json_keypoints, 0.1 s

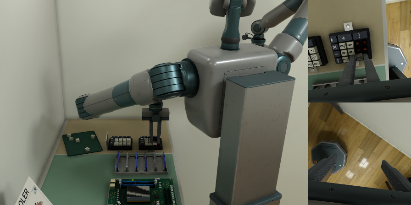R 393 -457 322, 0 0 -100, 0 -100 0, 128. L 463 66 47, 0 0 -100, -42 -91 0, 23. Base. Camera -914 805 889, 82 -43 -38, -46 -89 2
{"right": {"points": [393.7, -457.0, 442.0, 393.4, -382.7, 322.2, 393.5, -530.7, 321.8]}, "left": {"points": [462.8, 66.4, 166.6, 454.1, 46.9, 46.7, 471.8, 85.6, 46.6]}, "base": [0.0, 0.0, 0.000]}

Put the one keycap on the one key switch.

{"right": {"points": [393.9, -457.0, 442.1, 393.5, -382.6, 322.3, 393.5, -530.6, 321.8]}, "left": {"points": [462.7, 65.7, 167.9, 451.9, 41.6, 48.0, 473.9, 89.4, 47.9]}}
